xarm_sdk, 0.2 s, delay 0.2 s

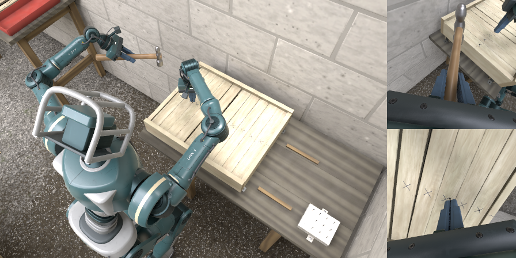R 533 8 176, 1 0 -100, -56 83 0, 1. L 517 341 256, 41 -57 -71, -81 -58 -1, 21. Base. Camera -89 -528 1287, 38 34 -86, 60 -80 -5
right.set_servo_cartesian([533.3, 7.9, 176.2, -179.8, 0.3, -146.1])
right.set_gripper_position(6)
left.set_servo_cartesian([516.7, 341.1, 256.0, -179.4, -44.8, -55.0])
left.set_gripper_position(160)
base.move(0.0, 0.0, 0.0)

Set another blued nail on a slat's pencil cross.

right.set_servo_cartesian([532.5, 7.3, 176.6, -179.8, 0.4, -146.1])
right.set_gripper_position(3)
left.set_servo_cartesian([515.9, 340.5, 257.7, -179.3, -45.5, -55.1])
left.set_gripper_position(0)
base.move(-7.1, -57.7, -0.1)
